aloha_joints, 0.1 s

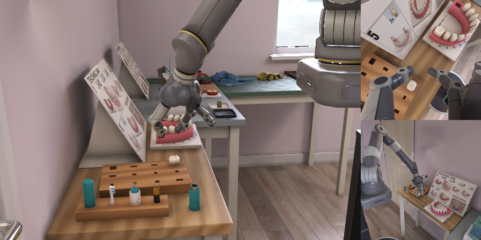R joints -65 49 -56 129 44 21 110, 522 11 108, 26 -35 -90, -77 -64 4, 35, tips 0 -31 176, 30 125 157, 0 28 178, -30 125 157. Torso joints 863. Base. Camera 410 1018 435, 8 -96 -28, -100 -8 -2
[-1.130, 0.847, -0.978, 2.249, 0.761, 0.358, 1.927, 0.23, 0.000, -0.031, 0.176, 0.030, 0.125, 0.157, 0.000, 0.028, 0.178, -0.030, 0.125, 0.157, 0.863, 0.000, 0.000, 0.000]

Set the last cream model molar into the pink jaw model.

[-1.249, 0.979, -1.080, 2.184, 0.705, 0.568, 2.108, 0.23, 0.000, -0.030, 0.176, 0.030, 0.125, 0.157, 0.000, 0.027, 0.178, -0.030, 0.125, 0.157, 0.863, 0.000, 0.000, 0.000]
